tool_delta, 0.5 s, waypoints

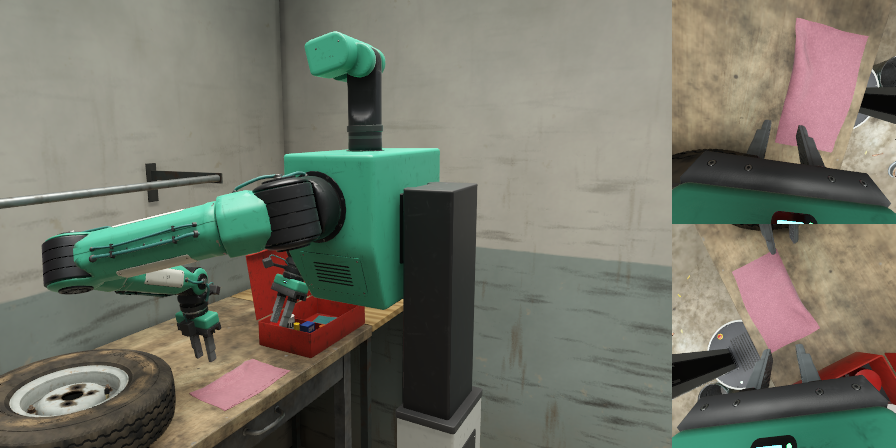R -167 518 1396, -32 91 -26, -64 -1 77, 35. L -350 566 1283, 11 99 12, 84 -2 -54, 38. Base. Camera 656, 0 17 98, 100 2 0

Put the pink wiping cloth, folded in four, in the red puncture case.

R474450476485523528500 L617502552500484499503 B500500500
